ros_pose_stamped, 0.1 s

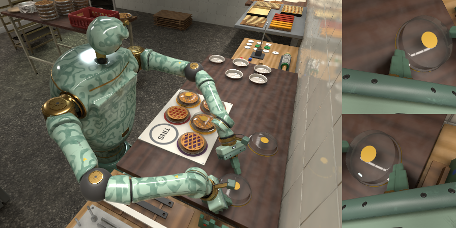R 724 -151 28, 54 37 -76, 57 -82 0, 0. L 723 -5 29, 53 -36 -77, -56 -83 -1, 0. Base. Camera 707 -590 790, -33 67 -66, 89 45 0
right_pose: {position: {x: 0.7236, y: -0.1513, z: 0.0284}, orientation: {x: -0.895, y: -0.280, z: -0.333, w: 0.102}}
right_gripper: {position: 0.0000}
left_pose: {position: {x: 0.7230, y: -0.0054, z: 0.0285}, orientation: {x: 0.898, y: -0.278, z: 0.326, w: 0.097}}
left_gripper: {position: 0.0000}
base: {forward: 0.0000, left: 0.0000, turn_left: 0.000}

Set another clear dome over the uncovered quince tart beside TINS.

right_pose: {position: {x: 0.7231, y: -0.1484, z: 0.0296}, orientation: {x: -0.893, y: -0.282, z: -0.334, w: 0.105}}
left_pose: {position: {x: 0.7225, y: -0.0080, z: 0.0298}, orientation: {x: 0.897, y: -0.280, z: 0.326, w: 0.100}}
left_gripper: {position: 0.0001}
base: {forward: 0.0001, left: -0.0002, turn_left: 0.000}
